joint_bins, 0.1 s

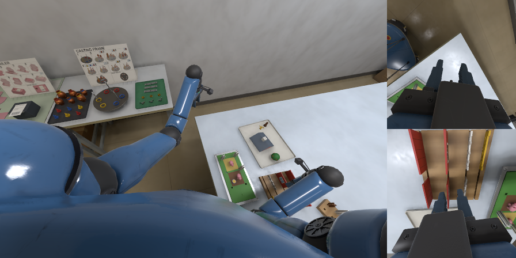R joints 46 0 115 1 -113 100, 323 -464 119, 3 -2 -100, -56 83 -3, 25. L joints -8 39 81 0 -113 79, 653 131 252, 12 -2 -99, 94 -33 12, 36. Torso joints 689. Base. Camera 97 16 850, 51 12 -85, 23 -97 0

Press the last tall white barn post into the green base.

139 136 118 128 129 115 69 128 128 128 128 128 128 99 128 128 128 128
